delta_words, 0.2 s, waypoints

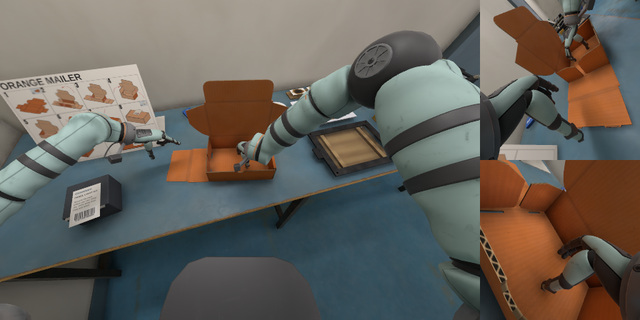R 14 538 371, 0 100 1, -38 -1 92, 59, tips 13 4 105, 17 76 106, 4 75 105. L -259 460 358, 12 99 8, -83 15 -53, 61, tips 13 11 103, 13 -89 104, 5 -37 63. Base. Head 0 46. Camera 553, 0 83 56, 100 0 0

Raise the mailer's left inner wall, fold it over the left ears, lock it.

R down 14 near 2 tipnear 1 close 15t501507500i500495500m499498500 L down 36 away 2 tipaway 0 close 18t500485494i499511497m500500500 B500500500
